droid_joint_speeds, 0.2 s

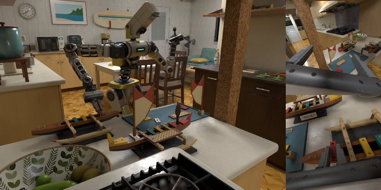R joints 85 141 -129 123 -9 -8 -97, 200 -549 849, 73 -30 -61, -37 -93 0, 17. L joints 19 39 45 138 -68 84 -27, 311 238 1211, 57 -82 -7, -77 -50 -38, 110. Torso joints 396. Base. Camera 1042 -1322 1276, -54 79 -29, 82 57 0

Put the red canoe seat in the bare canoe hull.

[0.07, 0.03, -0.05, -0.05, -0.04, 0.07, -0.02, 1.00, 0.00, 0.00, 0.00, 0.00, 0.00, 0.00, 0.00, 0.00, 0.000, 0.000, 0.000, 0.00]
